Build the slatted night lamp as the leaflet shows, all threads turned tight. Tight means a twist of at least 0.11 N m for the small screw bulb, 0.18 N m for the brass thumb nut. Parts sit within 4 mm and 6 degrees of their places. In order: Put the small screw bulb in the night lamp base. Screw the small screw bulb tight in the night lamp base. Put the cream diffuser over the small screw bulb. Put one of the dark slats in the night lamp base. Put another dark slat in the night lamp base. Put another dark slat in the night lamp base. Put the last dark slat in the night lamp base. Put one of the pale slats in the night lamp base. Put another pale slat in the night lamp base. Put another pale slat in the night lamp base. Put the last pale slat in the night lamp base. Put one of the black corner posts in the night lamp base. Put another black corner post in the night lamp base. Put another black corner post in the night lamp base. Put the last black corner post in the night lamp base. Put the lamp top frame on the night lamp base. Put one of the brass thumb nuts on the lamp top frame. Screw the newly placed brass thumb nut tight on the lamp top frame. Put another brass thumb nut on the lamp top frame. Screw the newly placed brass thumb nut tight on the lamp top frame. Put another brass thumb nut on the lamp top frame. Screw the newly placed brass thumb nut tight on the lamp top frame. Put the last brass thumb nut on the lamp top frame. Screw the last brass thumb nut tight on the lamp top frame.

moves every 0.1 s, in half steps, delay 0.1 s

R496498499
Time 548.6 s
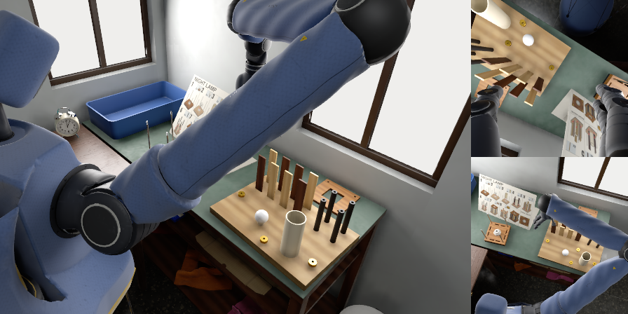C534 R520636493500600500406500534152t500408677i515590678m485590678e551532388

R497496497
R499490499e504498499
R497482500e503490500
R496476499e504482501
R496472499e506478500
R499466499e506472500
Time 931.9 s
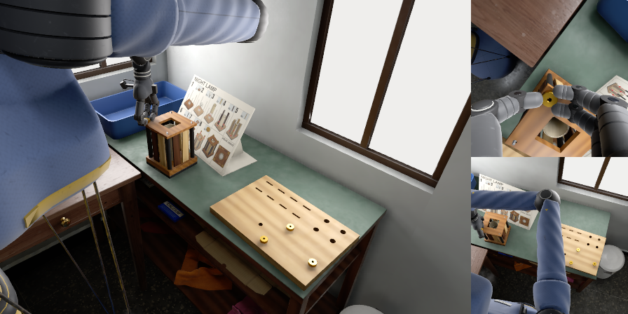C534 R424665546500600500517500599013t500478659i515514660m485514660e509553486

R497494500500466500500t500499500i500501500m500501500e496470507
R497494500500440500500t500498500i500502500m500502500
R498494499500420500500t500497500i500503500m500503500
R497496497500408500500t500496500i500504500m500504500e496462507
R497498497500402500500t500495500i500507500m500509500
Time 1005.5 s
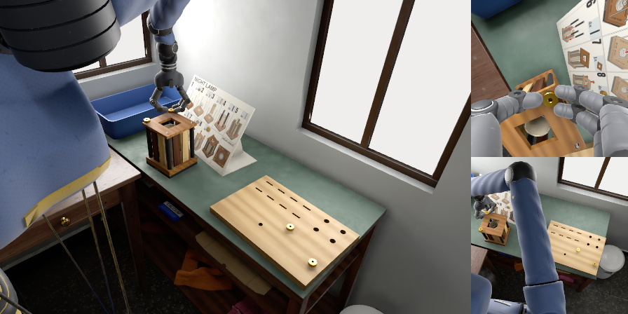C534 R444665568500600500597500525016t500478658i515517660m485517660e486505496

R501498498498610499500i500497499
R500498497501610498500e536550492
R500498497501610498500
R500498497498608499500
R498498499498608499500
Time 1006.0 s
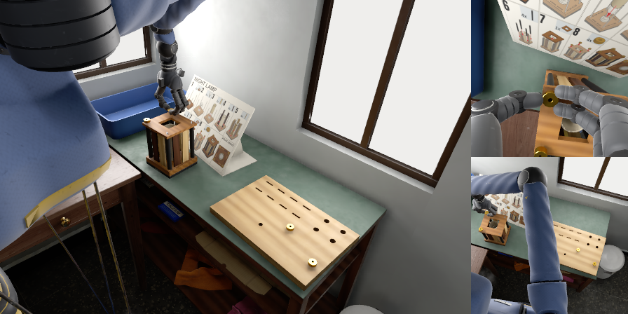C534 R444665568500600500574500432015t500479658i515517660m485517660e497518494

R497498497498608499500
R497498497500606500500
R497498497501602498500e515546492
R497498497500604497500
R497498497498600499500
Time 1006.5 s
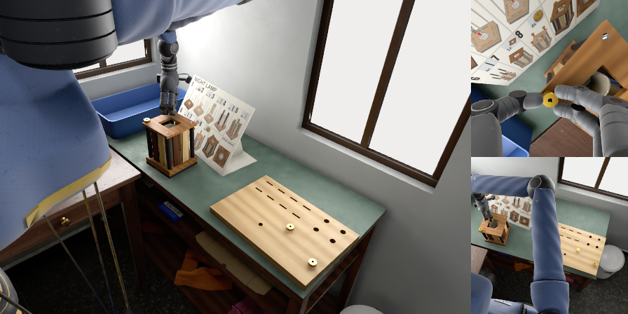C534 R444665568500600500481500402015t500479658i515517660m485517660e504532491

R496498499500602500500
R496498499500602500500
R496498499500602500500e501544496
R496498499500600497500
R496498499500602497500
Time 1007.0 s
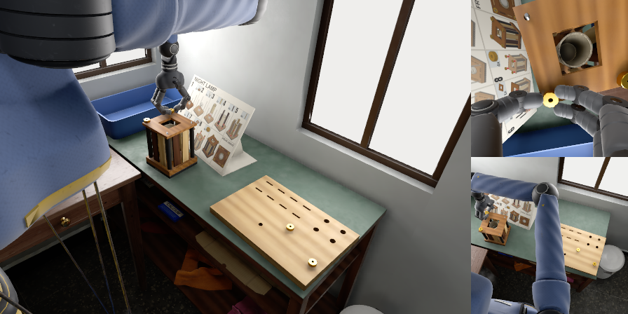C534 R444666568500600499405500468015t500479658i515517660m485517660e507546488

R494498500500602500500
R496498502500598500500e495536496
R496498502500598500500
R496498502500598497500
R497498503498596499500
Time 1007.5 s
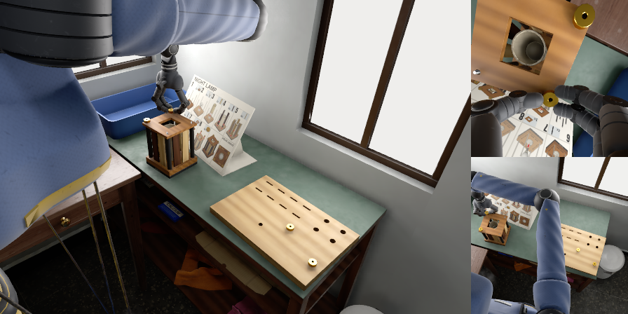C534 R444666568500600499414500551015t500479658i515517660m485517660e508554486

R497498503500596500500e494524498
R497498503501596498500
R499498502500594497500
R497498503498590499500e496496502
R497498503500582500500e501454511
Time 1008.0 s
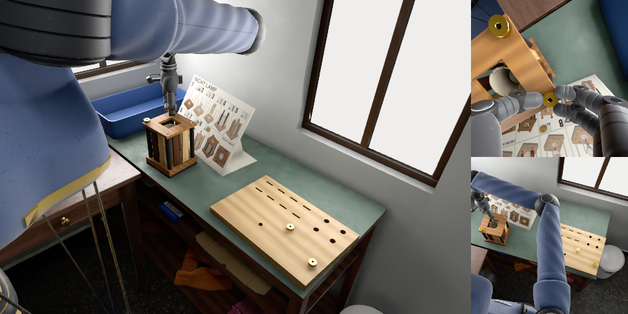C534 R444666568500600499488501599015t500479658i515517660m485517660e507562484

R500496503501560498500e498450514
R500496503500528500500
hold
hold
R499494502500498500500t500503499i500499499e495484506
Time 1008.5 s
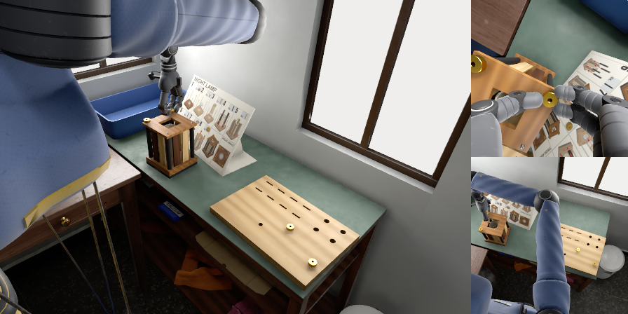C534 R444666568500600499531501595016t500478658i515516659m485517660e508555486

R499492502500490500500t500501500i500499500m500499500e495468509
R497494500500466500500t500499500i500501500m500501500e493438515
R497494500501440498500t500498500i500502500m500502500e485414521
R497494500500416500500t500497500i500504500m500504500e479420519
R497494500500400500500t500496500i500504500m500504500
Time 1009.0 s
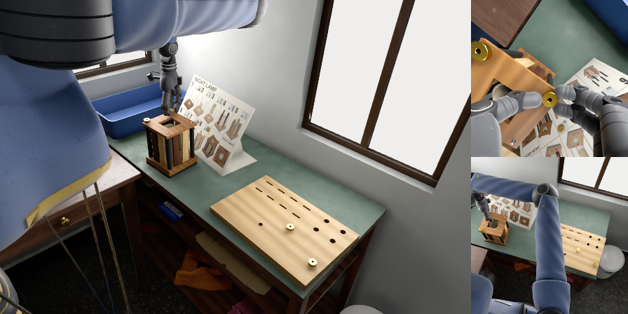C534 R444665568500600499508500600018t500477659i515517660m485518660e507543489

R498496499502396501500t500498500i500505500m500505500
R498500496500396503500t500500499e485458511
R498496499499406502500t500501500
R497496500500424500500t500501500
R498496499500452500500
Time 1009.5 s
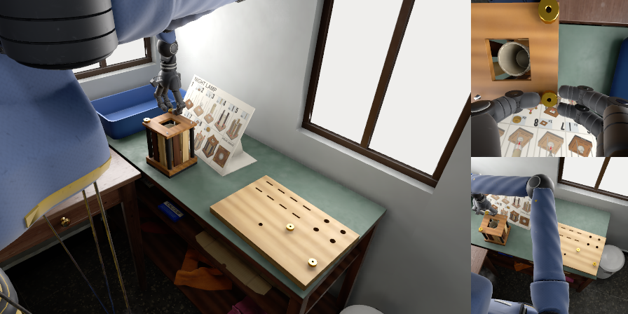C534 R444665568500600499425501566026t500474658i515523660m485524660e502529492

R497498497500482500500
R498498499
hold
R498498499t500503500i500498500m500497500
R498502499t500505500i500495500m500495500
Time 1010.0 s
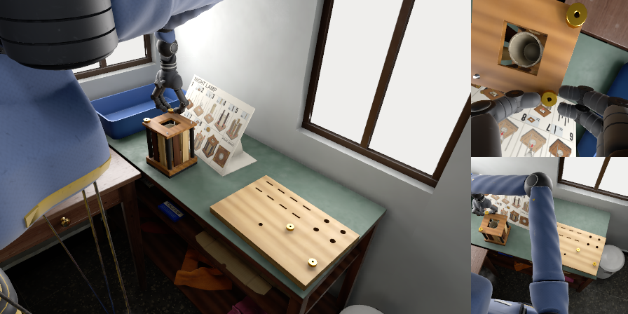C534 R444665568500600499412501548026t500475659i515523660m485524660e501526492

R500504500t500505500m500495500
R499502502500502500500t500499500i500495500m500494500
R499502502i500495500m500495500
R497500500500502500500i500495500m500494500
R497498500500504500500i500501500m500494500
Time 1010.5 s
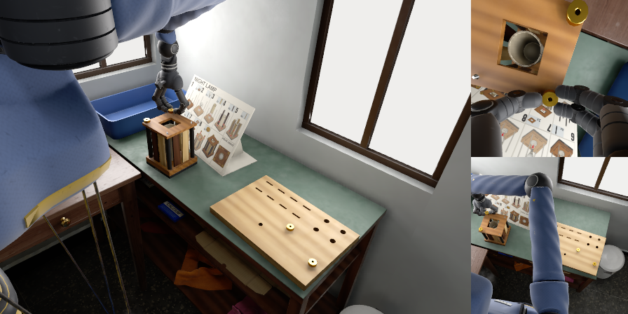C534 R444666568500600499413500549017t500477659i515517660m485516660e501527492

R498498499m500494500
R498498499500504500500t500506498i500497499m500498498
R498498499500514500500t500511496i500492497m500495496
R498498499500526500500i500492497
R498498499501536498500t500510495i500492496m500494496e502518501
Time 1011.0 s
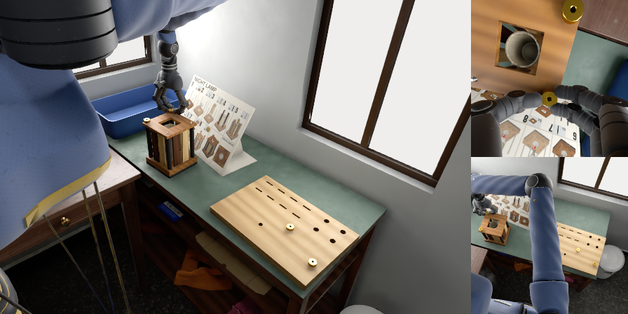C534 R444666569500600499416500555013t500478658i515516660m485512660e502528492

R498498499501544498500
R497498500500550500500i500492496m500493496
R497498500498550499500t500511494i500491496m500492496e500526497
R497496500498550499500t500512493i500490495m500491495
R497496500500550500500t500513493i500490495
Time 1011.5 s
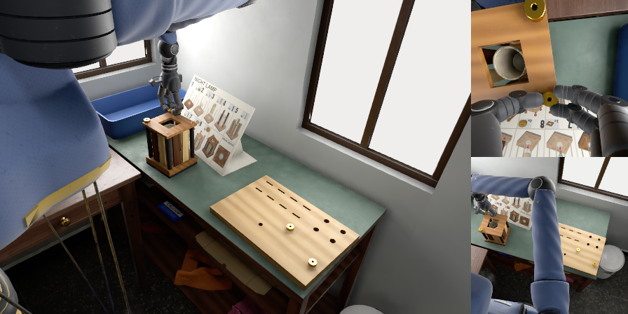C534 R444666568500600499445501584011t500479658i515515659m485512659e504533491

R497498500500552500500
R497496500501552498500e500522500
R497496500500552497500
R497496500498550499500
R499496502500540500500
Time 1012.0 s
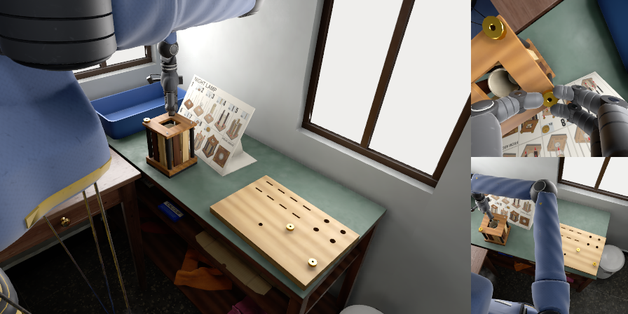C534 R444666568500600500489501599011t500479658i515514659m485512659e506539490

R499496502500526500500
R499496502500520500500
R499496502500518500500
R498498499500496500500
hold
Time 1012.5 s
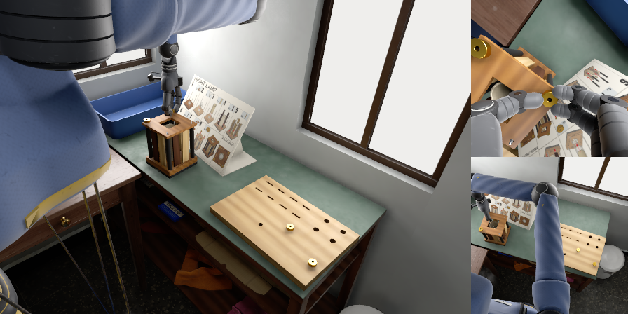C534 R444666568500600499515501599011t500479658i515513659m485513660e507543489

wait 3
Rt500510495i500493497m500492496
Rt500503498i500498499m500497499
Rt500499500i500501500m500501500
Rt500498500i500502500m500502500
Rt500497500i500503500m500503500
Rt500496500i500504500m500504500
Rt500492500i500512500m500513500
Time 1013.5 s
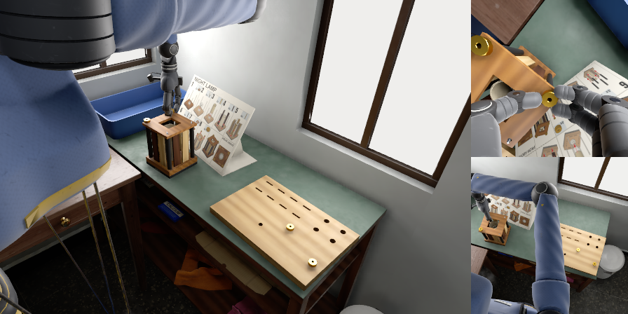C534 R444666568500600499509501600017t500476658i515516660m485515660e507542489

Rt500495500i500513500m500510500
Rt500499500i500508500
Ri500502500
R496498499i500499500
hold
R497492500
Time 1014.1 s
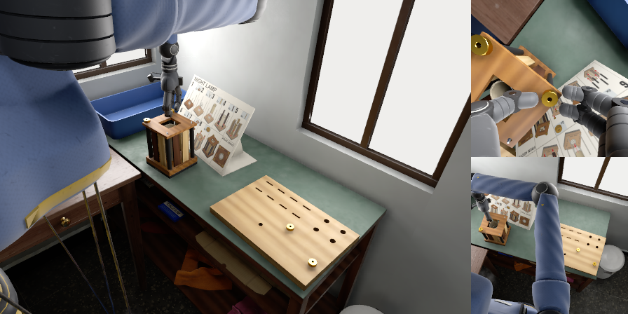C534 R444666568500600499510501600033t500472658i515528660m485526660e507542489

R497468500e496472505
R501444496500498500500e502434504
R519428474500486500500e528422492
R544434448500470500500
R569468425500452500500
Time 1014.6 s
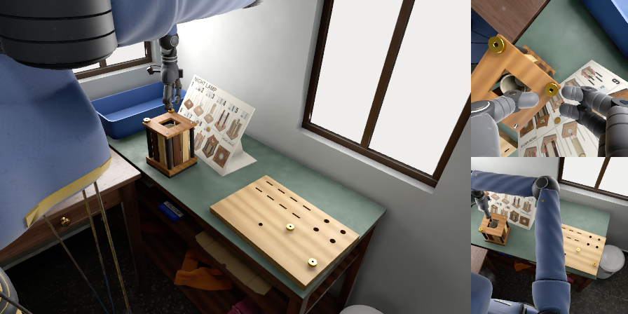C534 R446656566500600499505501600032t500472658i515527660m485526660e510531488

R586506408500440500500e589472442
R592526402497436500500e590482438
R589526405497438500500e591506431
R589530405497438500500e589508426
R586532403497438500500e577498429
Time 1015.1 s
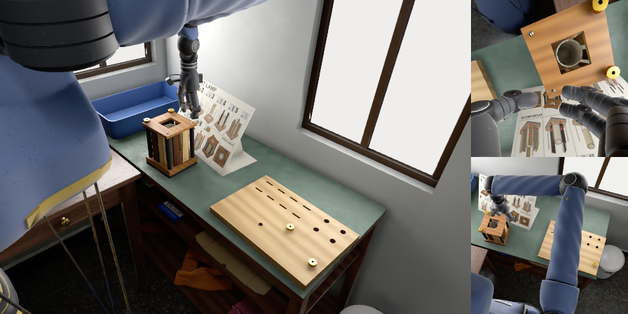C534 R468656543501600500454500589032t500472658i515527660m485526660e535523472

R585526407500438500500e574482426
R586530403500438500500e572486422
R588526407500438500500e564490423
R588530404498438499500e559494422
R588528404498438499500e559492416
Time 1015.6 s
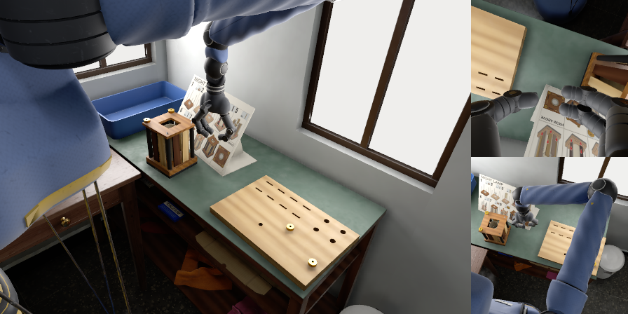C534 R493665517500600500412500547032t500472658i515527660m485526660e555520451

R585524407500438500500e556488416
R586528405500438500500e552488415
R589528405500438500500
R587532401498438499500
R589528402498438499500e541496406
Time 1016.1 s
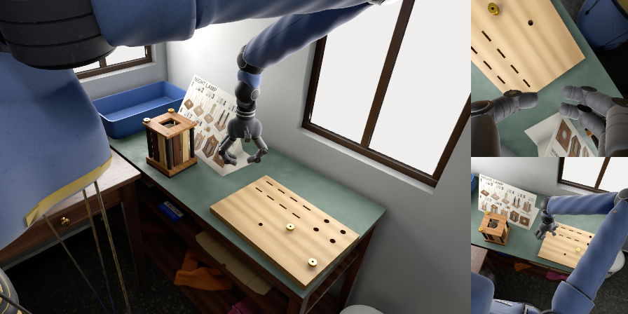C534 R520675488500600500401500484032t500472658i515527660m485526660e572516421

R587526408500438500500e534494411
R587526408500438500500e531492411
R588528407501438498500e526490417
R585538407501438498500e527512407
R568552424500448500500e528562400
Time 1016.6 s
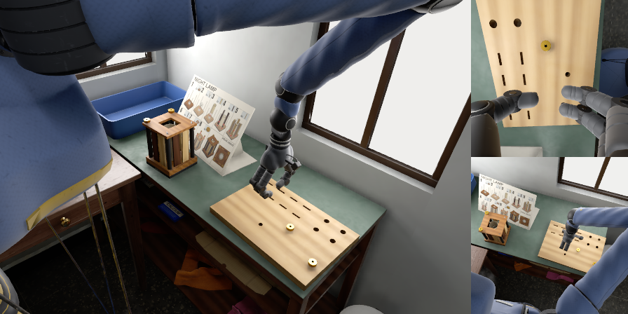C534 R543683464500600500423500436032t500472658i515527660m485526660e579514402

R554568441498462499500e525600400
R533564465500478497500e514594428
R510550488e504572464
R497526500e500540487
Re500518494
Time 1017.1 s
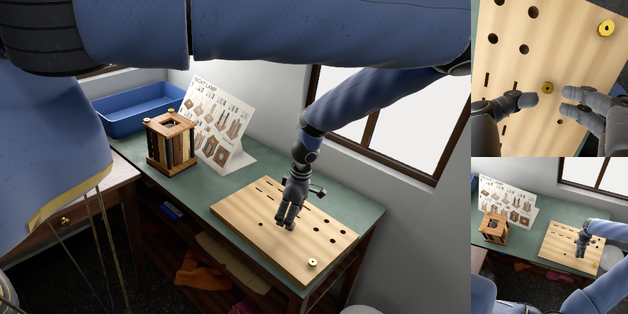C534 R555700451500600500446500416032t500472658i515527660m485526660e584534382

R496498502
hold
hold
hold
R503514503e500522494
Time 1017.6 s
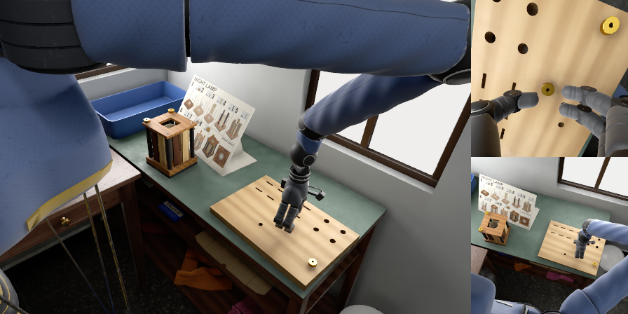C534 R555700451500600500446500416032t500472658i515527660m485526660e584535381

R506532505e498546490
R505538504500500500500e496558486
R500534500e497552479
R498518499e498532487
R497504500
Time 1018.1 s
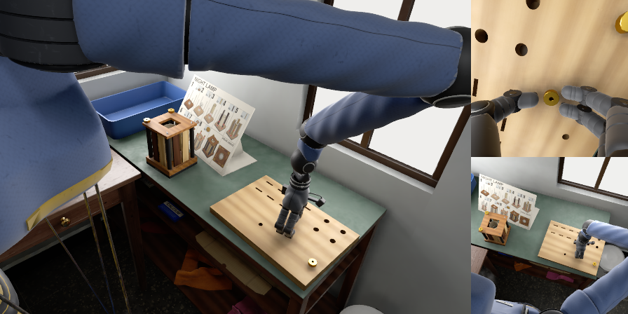C534 R557708452500600500446500416032t500472658i515527660m485526660e583545379

hold
hold
hold
hold
Rt500505500i500496500m500495500
hold
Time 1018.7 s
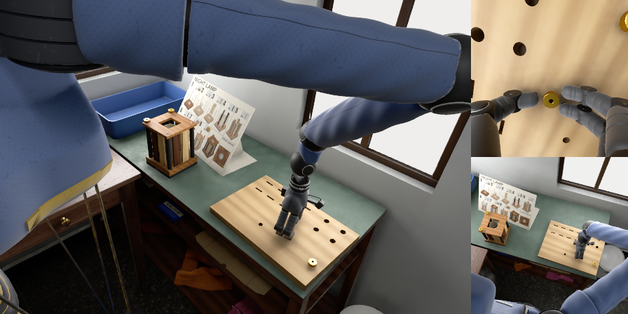C534 R557709452500600500446500416032t500472658i515527660m485526660e583546378

Ri500496500m500495500
Rt500503500i500496500m500495500
Ri500496500m500495500
Rt500503500i500496501m500495500
Rt500503500i500496501m500495500
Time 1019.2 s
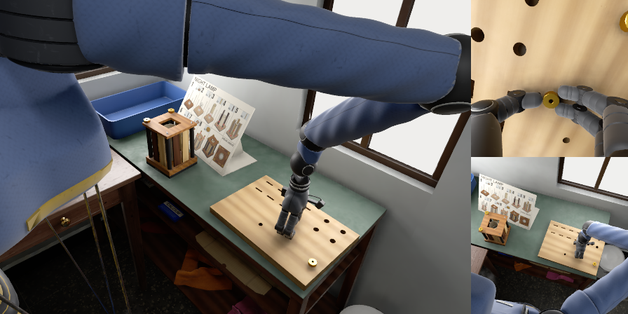C534 R557709452500600500446500416020t500478658i515521659m485519660e583546378

Rt500499500i500495500m500500499
Ri500495500m500501500
Ri500495500
Rt500503499i500500499m500498499
Rt500505498i500499498m500496498
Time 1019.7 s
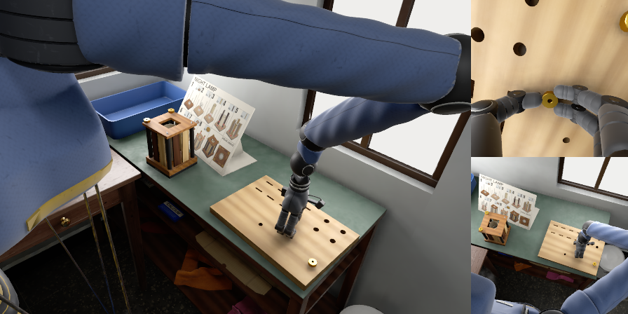C534 R557709452500600500446500416017t500477659i515515661m485518660e583546378

Rm500497499
hold
R497490500i500497499m500497499
R497478500500498500500t500504498m500496498e502502483
R498472499e502504473
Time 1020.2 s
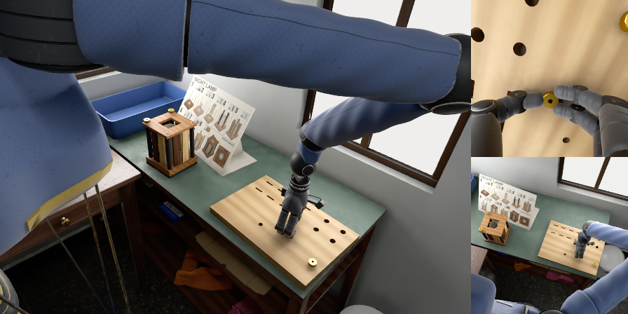C534 R557708452500600500446500416014t500480658i515516660m485517660e583546378

R497476497t500505498i500496498m500495498e501506477
R496482499e500506484
hold
Ri500496499
hold
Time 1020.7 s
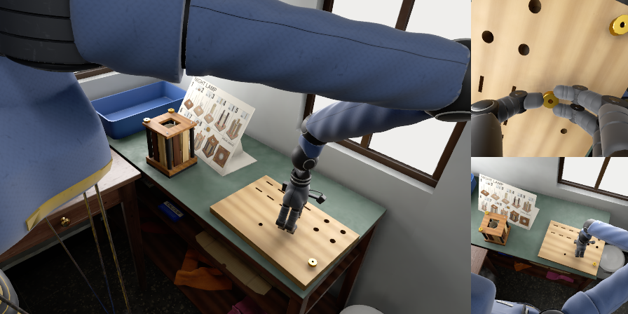C534 R556704452500600500447500415013t500480658i515515659m485516660e583547373

hold
R478486513500486500500
R455474528500470500500
R431464546500454500500
R411456558500442500500i500496498e492480580
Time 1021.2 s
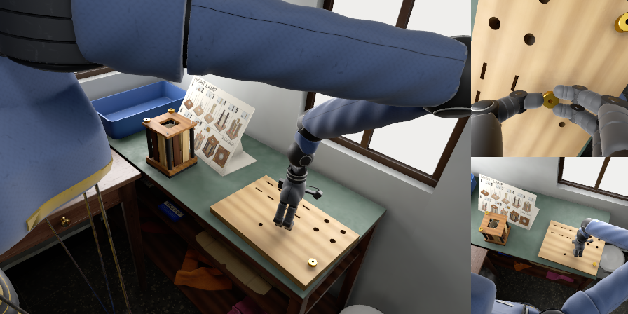C534 R551700456500600500460500408013t500480658i515515660m485516660e583545380

R402450566500434500500e487476595
R400448564500432500500t500506498m500495498e482474598
R399450563500432500500i500495497
R399448563500432500500m500494497
R399448566500432500500t500507497i500494497m500493497
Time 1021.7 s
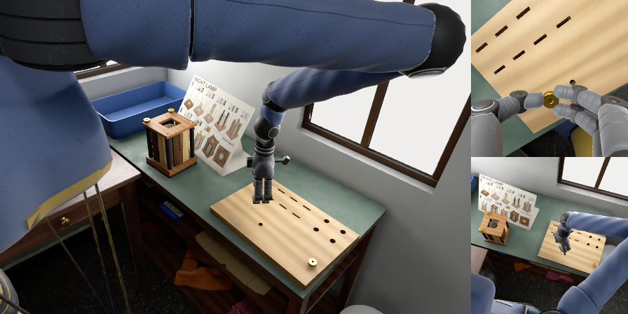C534 R527689472500600500515500401013t500480658i515515660m485516660e579539401

R400450564500432500500e463466605
R400450564500432500500
R399450566500434500500
R399450566500434500500
R400450564500432500500e441464600
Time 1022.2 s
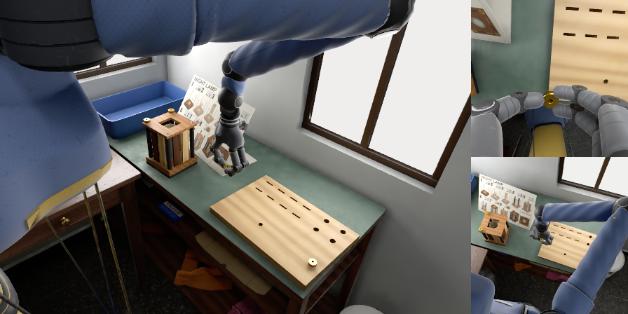C534 R500676490500600501572500431012t500480658i515515660m485516660e568530431

R400448564500432500500e434456596
R401450563500434500500e430460590
R401450563500434500500e427460585
R400446567500432500500
R399456566500430500500
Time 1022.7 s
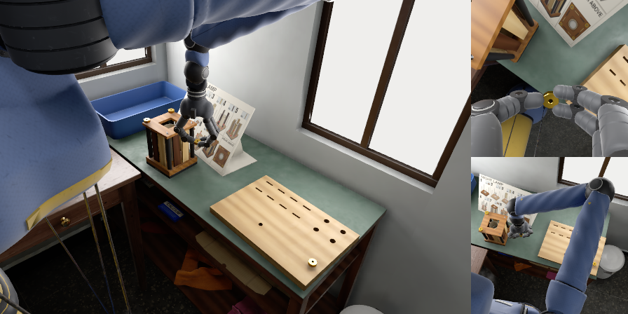C534 R473662508500600500599500488012t500480658i515515660m485516660e549518457

R404464563502430501500
R412488556502438501500
R427516545500452500500
R455532528500472500500
R480536512
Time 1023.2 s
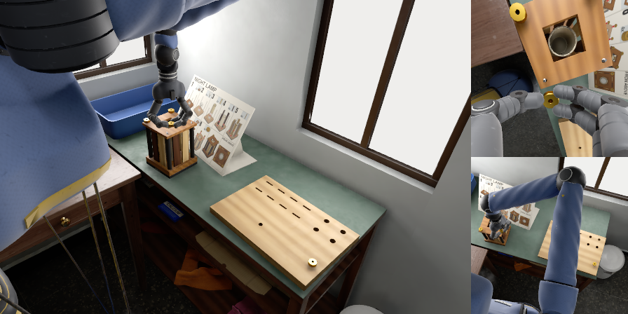C534 R448659525500600500587500549012t500480658i515515660m485516660e525515478

R496522502502500501500
R498506499t500506498i500495498m500494498
Rt500505498i500496498m500495498
Ri500496499
hold
